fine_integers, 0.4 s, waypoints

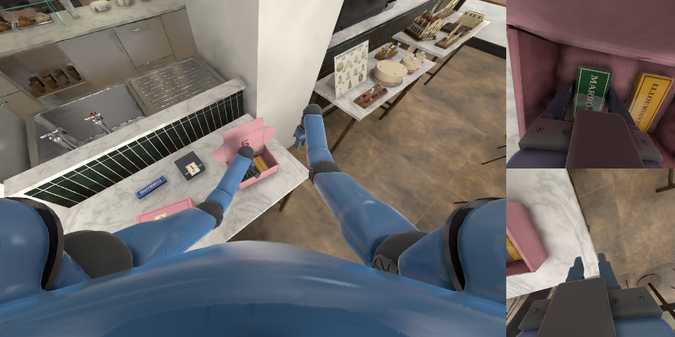R 669 -256 126, 0 0 -100, 49 -87 0, 30. L 557 48 19, 12 7 -99, 49 -87 0, 68. Base. Head 0 60. Camera 97 0 866, 50 0 -87, 0 -100 0
66945,-25604,12645,30388,7958,-12,2988,55702,4790,1927,-29959,-7864,-2088,6798,0,0,0,11,10519

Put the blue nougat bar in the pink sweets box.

66956,-25558,12692,30374,7917,18,2988,55445,5271,9685,-29926,-7903,-2064,6798,10,-26,0,-19,10513
